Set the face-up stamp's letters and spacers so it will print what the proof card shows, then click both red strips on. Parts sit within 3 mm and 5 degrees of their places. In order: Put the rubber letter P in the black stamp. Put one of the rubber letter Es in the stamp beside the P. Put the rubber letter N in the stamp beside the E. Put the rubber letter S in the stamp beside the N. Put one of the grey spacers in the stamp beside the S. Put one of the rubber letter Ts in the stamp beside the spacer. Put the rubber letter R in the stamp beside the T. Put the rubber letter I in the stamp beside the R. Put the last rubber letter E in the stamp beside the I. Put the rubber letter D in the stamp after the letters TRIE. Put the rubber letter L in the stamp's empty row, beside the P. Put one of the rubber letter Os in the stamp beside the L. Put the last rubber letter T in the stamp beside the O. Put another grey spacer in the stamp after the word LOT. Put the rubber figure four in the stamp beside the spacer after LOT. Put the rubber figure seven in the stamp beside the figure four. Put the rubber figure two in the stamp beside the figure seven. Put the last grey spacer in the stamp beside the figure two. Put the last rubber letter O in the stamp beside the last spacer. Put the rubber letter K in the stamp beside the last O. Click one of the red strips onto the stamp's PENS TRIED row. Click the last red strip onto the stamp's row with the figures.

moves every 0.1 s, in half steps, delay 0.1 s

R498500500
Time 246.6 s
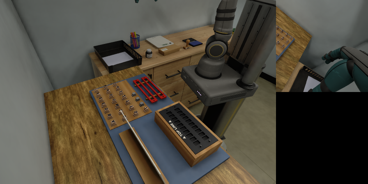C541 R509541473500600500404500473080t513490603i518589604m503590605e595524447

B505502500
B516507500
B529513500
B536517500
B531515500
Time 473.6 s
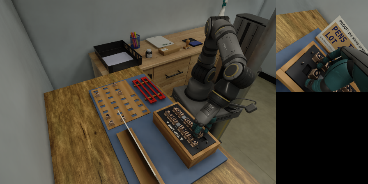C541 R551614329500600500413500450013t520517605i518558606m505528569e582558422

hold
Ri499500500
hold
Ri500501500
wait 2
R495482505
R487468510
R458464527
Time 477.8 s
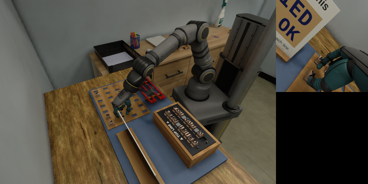C541 R482624358500600500412500453010t519520605i518558606m505528569e562563424

R500532502500496500500
hold
hold
hold
hold
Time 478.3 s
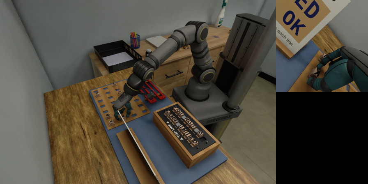C541 R482628358500600500412500452010t519520605i518558606m505528569e561563424

Rt500506500i500494500
Rt500507500i500493500
hold
Rt500503500
Ri500498499
Rt499502500i499497499
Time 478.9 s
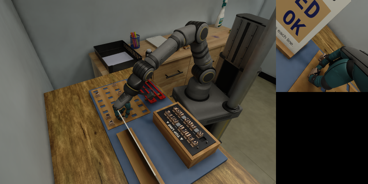C541 R482628358500600500412500452002t519526605i518552606m505528569e561563424

Rt499503500i499496498
Rt499504500i499495499
Rt499505499i500494498
Rt500505499i500495499
Rt500505498i501495499
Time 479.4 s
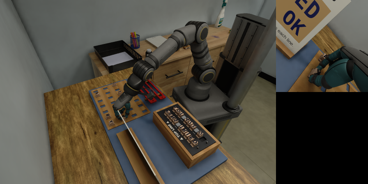C541 R482628358500600500412500452001t518526605i517551605m505528569e561563424

hold
hold
R498482500
R504462501
R525440506502500502500
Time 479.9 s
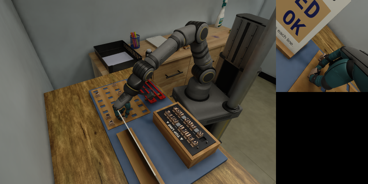C541 R482627358500600500412500452001t518526605i519551606m505528569e562563424

R554428510503500504500
R588432509
R615440498503502506500
R624444477
R624442454505500505500
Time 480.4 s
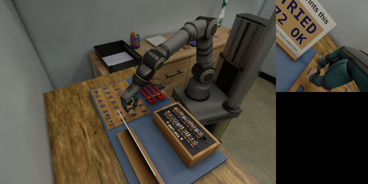C541 R495615359497600501412498452001t518526605i519551606m505528569e577558427

R620440437505500505500
R618444427505500505500
R622460422
R623476420503500504500
R625490420503500506500
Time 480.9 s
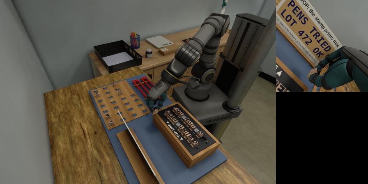C541 R519605347494600504412496452001t518526605i519551606m505528569e585557427

R627496418505500505500
R627498418505500505500
R625500418503502506500
R614506428503502506500
R598512438
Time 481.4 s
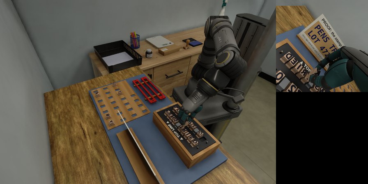C541 R543604331490599507412494452001t518526605i519551606m505528569e580559419

R567522459503500506500
R537528478
R513528494503500504500
R502522500
hold
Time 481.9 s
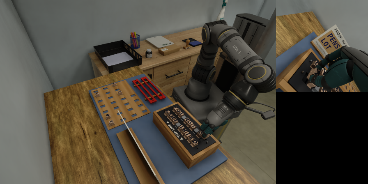C541 R554609324487599508412492453001t518526605i519551606m505528569e578561414

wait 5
R496498503
hold
hold
hold
hold
R499504504500504502500
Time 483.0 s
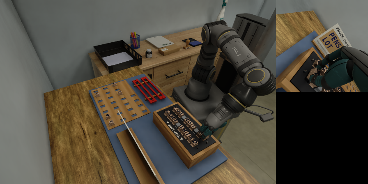C541 R554610324486599509412492453001t518526605i519551606m505528569e577561414

R497510505500508502500
R497514505500508502500
R499512504
R500508502
R502504502500502498500
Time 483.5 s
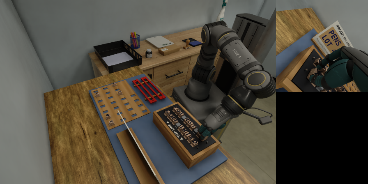C541 R554612325486599509411491456001t518526605i519551606m505528569e577561413

R500502500495502493500
R496504503492500485500
R491506505487500480500
R489510508486500476500
R491508505487500482500
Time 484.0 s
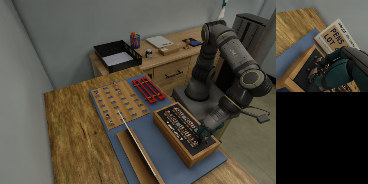C541 R553613325494600504410497457001t518526605i519551606m505528569e578560415

R495504505
hold
hold
hold
Rt503494500i500506500
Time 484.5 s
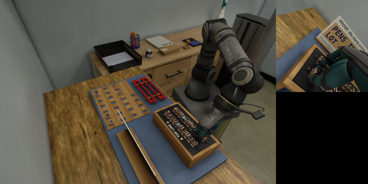C541 R553614325499600501410500457001t518526605i519551606m505528569e578560417

Rt506489499i500511500
Rt508485498i500514499
Rt503492500i500506500
Rt498500501i500499500
Rt495505501i499494500
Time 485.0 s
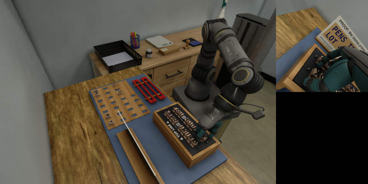C541 R553614325499600501410500457018t524514604i519562605m505528569e578560417

Rt496506501
hold
Rt499502500i500499500
hold
Rt499500500i500501500
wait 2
R497482505
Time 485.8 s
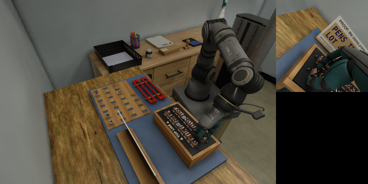C541 R553614325499600501410500457010t519520605i518558605m505528569e578560417

R490466514
R472462543
R453470576
R436482607500498500500
R424490623
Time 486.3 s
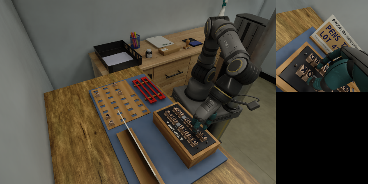C541 R548609334499600501410500456010t519520605i518558605m505528569e586557425

R419496632
R418498634
R418500634
R416502635500498500500
R417512632
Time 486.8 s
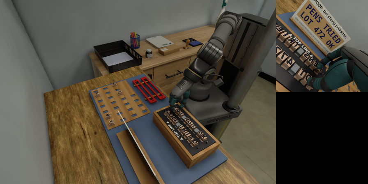C541 R532609359499600501410500456010t519520605i518558605m505528569e601558436

R417524632500498500500
R419534630500498500500
R419538630
R421540630500498500500
R423540629
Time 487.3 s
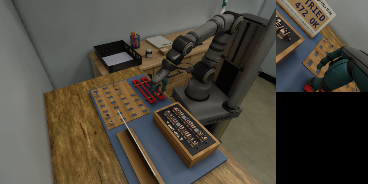C541 R516614384500600500411500454010t519520605i518558605m505528569e604559441

R428540621
R435538605
R451538576
R468538552500498500500
R484532527
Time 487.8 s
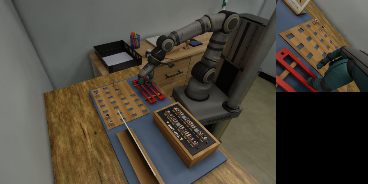C541 R505622403500600500411500454010t519520605i518558605m505528569e599558442

R492522513
R497512505
R498506500
hold
hold
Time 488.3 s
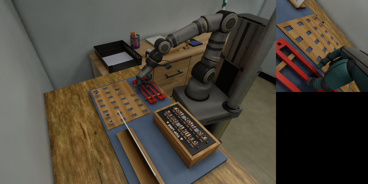C541 R504625404500600500412500453010t519520605i518558605m505528569e598558442

hold
hold
hold
hold
R500500498
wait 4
Rt500494500i500506500
hold
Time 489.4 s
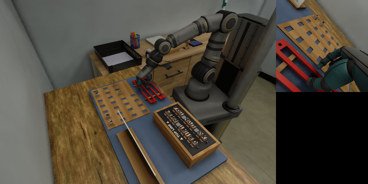C541 R504625404500600500412500453011t519520605i518558605m505528569e598558442

hold
hold
Ri500501500
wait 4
R498514502
R498526502
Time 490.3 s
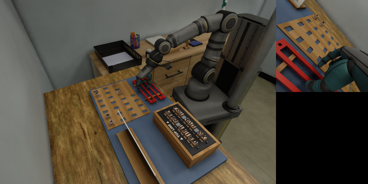C541 R504625404500600500412500453019t519514605i518564605m505528569e598558442

R498526502502498500500
R498518502
hold
R498502502500500500500
hold
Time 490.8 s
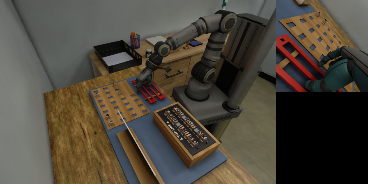C541 R504629404500600501412500452019t519514605i518564605m505528569e597558442

hold
Rt500504500i500496500
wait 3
Ri500498500
Rt500503499i500497500
Ri500496500
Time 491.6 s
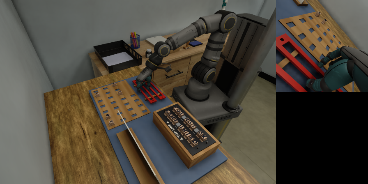C541 R504628404500600500412500453015t519517605i518561605m505528569e597558442

Rt500504499
Rt500504499i499496499
Rt500505499
Ri499496498
hold
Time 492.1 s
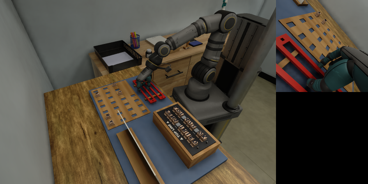C541 R504628404500600500412500453013t519518604i517560605m505528569e597558442

hold
hold
R498488500
R500472498
R502444490
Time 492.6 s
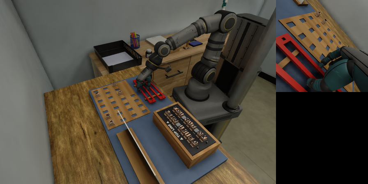C541 R504628404500600500412500453013t519518604i517560605m505528569e597558442

R508420476502500498500
R518398457501500496500
R527394437
R539412413503500495500
R548440391503500495500
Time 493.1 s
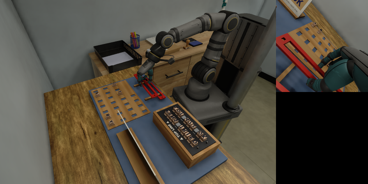C541 R506614399501600501412502453013t519518604i517560605m505528569e600558442

R556468376503500493500
R558486367
R560496365501500494500
R560500365
R560502365501500496500
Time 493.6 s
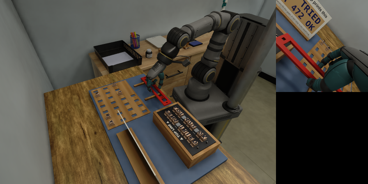C541 R518606374505600504412506453013t519518604i517560605m505528569e597557437

R560500365501500496500
R560500365501500494500
R558500367
R552504381501500496500
R541508400501500496500
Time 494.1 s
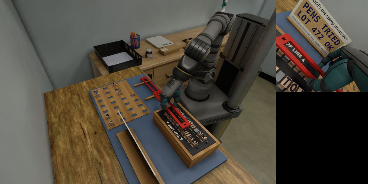C541 R530606348508600505412509453013t519518604i517560605m505528569e586557427

R528514433501500496500
R516518461
R508516485499500496500
R501512496
R498508500
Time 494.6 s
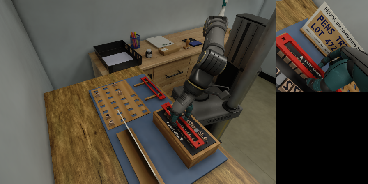C541 R535609336510599506412511453013t519518604i517560605m505528569e580558422

hold
hold
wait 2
R498498502
hold
R499498504
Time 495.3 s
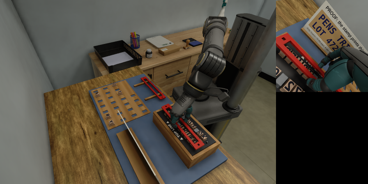C541 R535610336511599506412512453013t519518604i517560605m505528569e580558422

hold
hold
R498498502
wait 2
R498500500500496500500
R498504500500492500500
R498506502
